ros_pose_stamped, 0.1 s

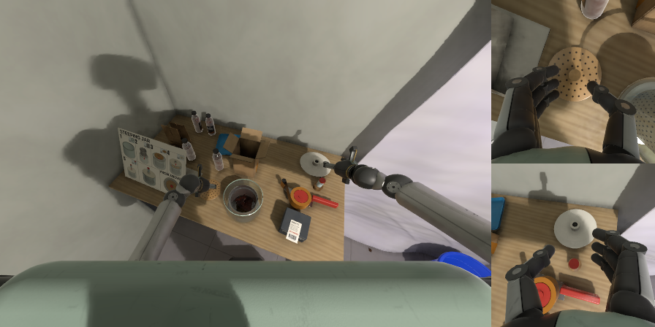R 573 -421 216, 72 -6 -69, -9 -100 -1, 59, tips 0 -39 145, 23 38 146, 0 37 147, -23 38 147. L 527 209 80, 43 -2 -90, -8 -100 -2, 44, tips 0 32 145, 23 -30 147, 0 -30 147, -23 -30 147. Base. Head 0 54. Camera 125 -1 850, 58 0 -81, 0 -100 0
right_pose: {position: {x: 0.5729, y: -0.4211, z: 0.2160}, orientation: {x: 0.917, y: -0.041, z: 0.395, w: 0.015}}
right_gripper: {position: 0.0588}
right_thumb: {thumb_x: 0.0000, thumb_y: -0.0390, thumb_z: 0.1447}
right_index: {index_x: 0.0230, index_y: 0.0378, index_z: 0.1465}
right_middle: {middle_x: 0.0000, middle_y: 0.0375, middle_z: 0.1465}
right_ring: {ring_x: -0.0230, ring_y: 0.0375, ring_z: 0.1467}
left_pose: {position: {x: 0.5274, y: 0.2093, z: 0.0803}, orientation: {x: 0.974, y: -0.040, z: 0.221, w: 0.001}}
left_gripper: {position: 0.0440}
left_thumb: {thumb_x: 0.0000, thumb_y: 0.0316, thumb_z: 0.1450}
left_index: {index_x: 0.0230, index_y: -0.0300, index_z: 0.1467}
left_middle: {middle_x: 0.0000, middle_y: -0.0301, middle_z: 0.1469}
left_ring: {ring_x: -0.0230, ring_y: -0.0299, ring_z: 0.1468}
base: {forward: 0.0000, left: 0.0000, turn_left: 0.000}
head: {pan: 0.000, tilt: 0.951}

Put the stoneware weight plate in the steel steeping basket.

right_pose: {position: {x: 0.5737, y: -0.4215, z: 0.2155}, orientation: {x: 0.918, y: -0.041, z: 0.395, w: 0.015}}
right_gripper: {position: 0.0594}
right_thumb: {thumb_x: 0.0000, thumb_y: -0.0394, thumb_z: 0.1447}
right_index: {index_x: 0.0230, index_y: 0.0377, index_z: 0.1465}
right_middle: {middle_x: 0.0000, middle_y: 0.0378, middle_z: 0.1466}
right_ring: {ring_x: -0.0230, ring_y: 0.0379, ring_z: 0.1467}
left_pose: {position: {x: 0.5372, y: 0.2077, z: 0.0637}, orientation: {x: 0.987, y: -0.041, z: 0.156, w: -0.010}}
left_gripper: {position: 0.0439}
left_thumb: {thumb_x: 0.0000, thumb_y: 0.0318, thumb_z: 0.1450}
left_index: {index_x: 0.0230, index_y: -0.0297, index_z: 0.1467}
left_middle: {middle_x: 0.0000, middle_y: -0.0298, middle_z: 0.1469}
left_ring: {ring_x: -0.0230, ring_y: -0.0297, ring_z: 0.1468}
base: {forward: 0.0001, left: 0.0001, turn_left: 0.000}
